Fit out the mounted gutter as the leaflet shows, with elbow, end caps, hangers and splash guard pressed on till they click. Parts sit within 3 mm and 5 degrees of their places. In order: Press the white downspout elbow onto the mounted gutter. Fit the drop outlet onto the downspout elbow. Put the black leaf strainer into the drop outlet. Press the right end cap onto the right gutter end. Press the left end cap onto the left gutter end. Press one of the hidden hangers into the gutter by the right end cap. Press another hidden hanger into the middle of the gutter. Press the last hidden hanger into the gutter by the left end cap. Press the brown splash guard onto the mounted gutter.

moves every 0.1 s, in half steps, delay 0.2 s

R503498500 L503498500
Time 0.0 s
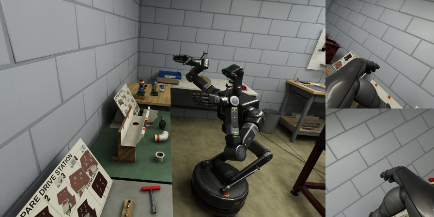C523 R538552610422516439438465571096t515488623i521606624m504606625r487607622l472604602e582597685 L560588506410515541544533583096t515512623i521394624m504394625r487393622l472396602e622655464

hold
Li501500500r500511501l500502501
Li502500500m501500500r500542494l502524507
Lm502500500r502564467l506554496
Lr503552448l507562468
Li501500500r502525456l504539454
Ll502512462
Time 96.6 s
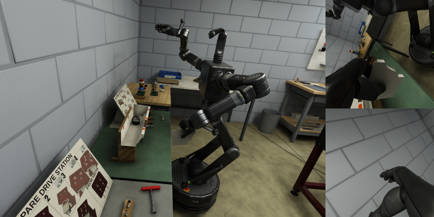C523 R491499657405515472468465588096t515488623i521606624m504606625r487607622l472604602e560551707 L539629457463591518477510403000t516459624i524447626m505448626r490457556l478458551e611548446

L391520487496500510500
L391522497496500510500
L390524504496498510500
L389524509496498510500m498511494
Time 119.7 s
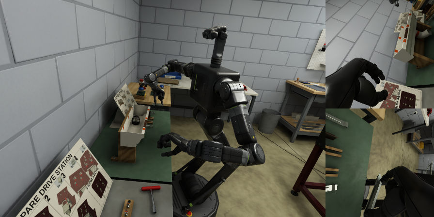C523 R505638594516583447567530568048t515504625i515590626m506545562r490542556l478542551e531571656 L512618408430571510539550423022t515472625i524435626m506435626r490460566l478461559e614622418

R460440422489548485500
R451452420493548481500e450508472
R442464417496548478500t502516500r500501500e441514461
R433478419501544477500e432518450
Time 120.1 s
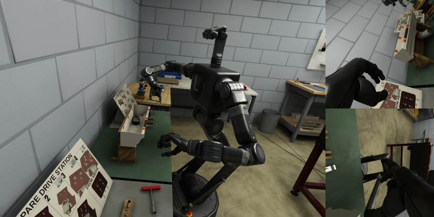C523 R497625578503578438589527537048t515504625i515590626m506545562r490542556l478542551e526572653 L512618408430571510539550423022t515472625i524435626m506435626r490460566l478461559e614622418

R430494419507538477500
R423512424511532478500
R426520432513528479500
R441522448512520484500
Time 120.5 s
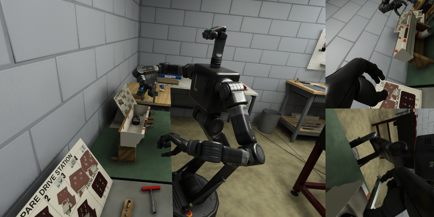C523 R483622561497580440599510510048t516504625i515589626m506545562r490543556l478542551e512576642 L511618408430571510539550423022t515472625i524435626m506435626r490460566l478461559e614622418

R461516468508512491500
R481508486
R494502498500502500500
hold
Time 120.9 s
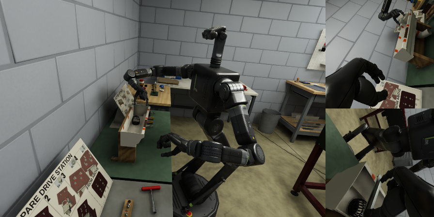C523 R472626551499585447600499497048t516504625i515589626m506545562r490543556l478542551e500580629 L511618408430571510539550423022t515472625i524435626m506435626r490460566l478461559e614622418

hold
R502498501
hold
hold
R503498503t500516500
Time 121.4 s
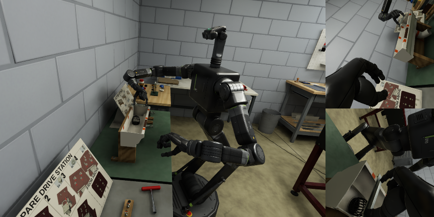C523 R472626551499585447600500497048t516504625i515589626m506545562r490543556l478542551e500580628 L511618408430571510539550423022t515472625i524435626m506435626r490460566l478461559e614622418

hold
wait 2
R502508501502500501500
R502516501
R503520500503498500500
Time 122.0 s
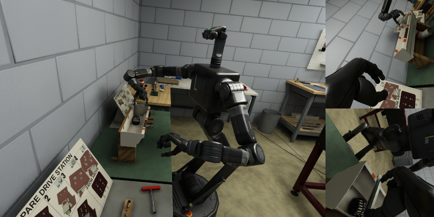C523 R472626551499585447600500497048t515504625i515589626m506545562r490543556l478542551e500580629 L511618408430571510539550423022t515472625i524435626m506435626r490460566l478461559e614622418

R501520498503498500500
R500520500
R500516500
R502514501500502500500
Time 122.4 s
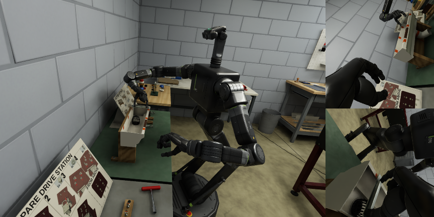C523 R472630551499585448600500498048t515504625i515589626m506545562r490543556l478542551e500581628 L511618408430571510539550423022t515472625i524435626m506435626r490460566l478461559e614622418

R502514501500504500500
R500518503500504497500
R500522500500504497500
R498528499501504496500
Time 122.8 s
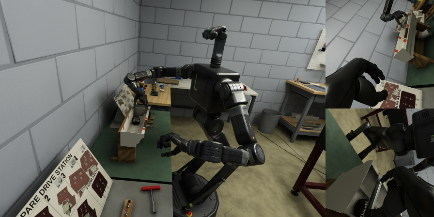C523 R472632551498585448600500496048t513504625i514590626m506545562r490543556l478542551e500582628 L511618408430571510539550423022t515472625i524435626m506435626r490460566l478461559e614622418

R500532497
R500532494503502497500
R500532494503502497500
R498532493502502494500
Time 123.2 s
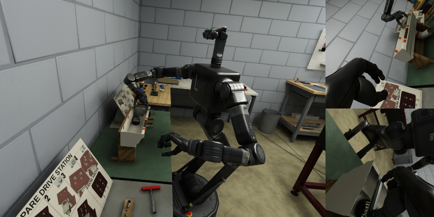C523 R472633552498585447600498494048t509504625i512590626m506545562r490543556l478542551e500583628 L512618409430571510539550423022t515472625i524435626m506435626r490460566l478461559e614622418

hold
R498526493503498497500
R498520493504496498500
R499508492504494501500
